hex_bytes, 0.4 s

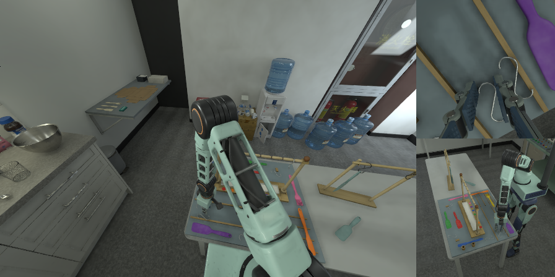R -6 816 315, 0 100 0, -48 0 -88, 27. Base. Camera 1599, 0 67 74, 100 0 0

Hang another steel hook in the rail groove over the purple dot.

800800800800800800D20800800800
